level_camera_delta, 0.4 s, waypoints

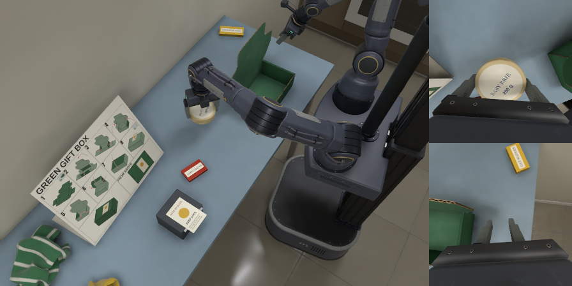R 286 1157 1255, -41 90 16, 38 0 93, 36. L -46 1166 870, -1 100 0, 95 1 31, 101. Base. Camera 1284, 0 85 53, 100 0 0

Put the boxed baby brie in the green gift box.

R500500500 L623498492500500499492 B500500500
